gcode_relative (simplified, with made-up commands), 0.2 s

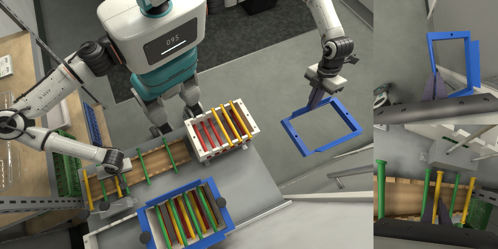R 305 -469 27, -7 -34 -94, -19 -92 35, 12. L 567 398 178, 33 -7 -94, 92 -19 34, 5. Base. Camera 589 -220 912, -33 18 -93, 56 82 -4

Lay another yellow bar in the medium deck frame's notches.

T1 G91 G1 X-0.1 Y0.5 Z20.1 A0.0 B0.0 C0.0 S0.4
T2 G91 G1 X0.0 Y0.0 Z0.0 A0.0 B0.0 C0.0 S0.0
